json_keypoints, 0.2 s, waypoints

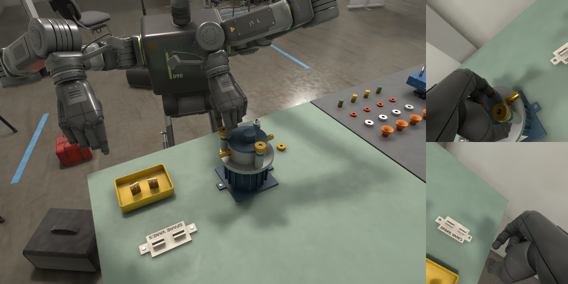R 565 -220 1049, 0 1 -100, 97 26 0, 7, tips 15 31 124, 15 63 125, 6 44 74, -10 40 66, -22 39 60. L 480 53 978, 0 -1 -100, -97 -25 0, 20, tips 15 -23 124, 15 -71 125, 6 -44 74, -10 -41 64, -21 -39 59. Base. Camera 1037 -51 1417, -76 10 -65, 17 98 -5
{"right": {"points": [564.9, -221.0, 1169.4, 551.6, -223.8, 1049.4, 577.8, -216.8, 1049.4], "thumb": [15.0, 31.2, 124.1], "index": [15.4, 62.7, 125.1], "middle": [6.3, 43.7, 74.1], "ring": [-9.9, 40.1, 66.0], "little": [-21.6, 38.7, 59.7]}, "left": {"points": [480.0, 53.7, 1098.3, 460.7, 47.9, 978.3, 499.3, 57.8, 978.3], "thumb": [14.6, -22.6, 124.1], "index": [15.2, -71.4, 125.1], "middle": [6.2, -43.5, 73.6], "ring": [-10.0, -40.5, 63.7], "little": [-21.4, -38.8, 59.3]}, "base": [0.0, 0.0, 0.000]}

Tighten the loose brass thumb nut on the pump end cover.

{"right": {"points": [565.0, -221.6, 1169.2, 551.6, -224.5, 1049.2, 578.0, -217.4, 1049.2], "thumb": [14.4, 31.4, 124.6], "index": [15.4, 62.7, 124.6], "middle": [6.1, 43.0, 73.4], "little": [-21.3, 38.8, 59.8]}, "left": {"points": [480.3, 52.0, 1098.3, 466.1, 38.5, 978.3, 494.9, 66.3, 978.4], "thumb": [14.7, -23.0, 124.1], "index": [14.8, -70.3, 125.0], "middle": [6.2, -43.7, 73.9], "ring": [-10.0, -40.6, 65.0], "little": [-21.1, -38.9, 59.1]}}
